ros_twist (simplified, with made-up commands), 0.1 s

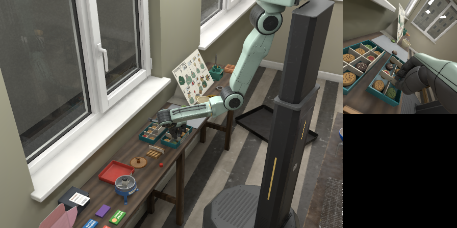R 433 175 52, 2 -12 -99, 12 -99 12, 0, tips 19 48 148, 30 63 149, 8 63 149, -13 52 67. Camera -584 1530 1321, 51 -66 -55, -79 -61 -1

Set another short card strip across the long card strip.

twist: {linear: {x: -0.003, y: 0.000, z: -0.006}, angular: {x: 0.00, y: 0.00, z: 0.00}}
gripper: {position: 0.000}
thumb: {thumb_x: 0.000, thumb_y: 0.000, thumb_z: 0.000}
index: {index_x: 0.000, index_y: 0.000, index_z: 0.000}
middle: {middle_x: 0.000, middle_y: 0.000, middle_z: 0.000}
ring: {ring_x: 0.000, ring_y: 0.000, ring_z: 0.000}
